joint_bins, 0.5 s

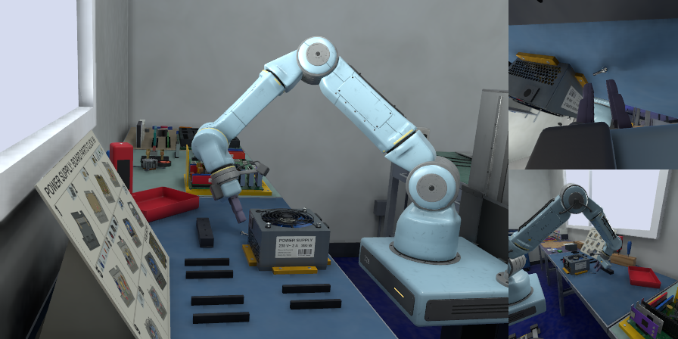R joints 33 44 28 98 -22 79 -34, 509 -60 45, -37 38 -85, -1 -92 -40, 18. Torso joints 458. Base. Camera 693 1067 411, -18 -96 -21, -98 17 6

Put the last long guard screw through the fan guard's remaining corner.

118 133 111 117 137 154 175 64 128 128 128 128
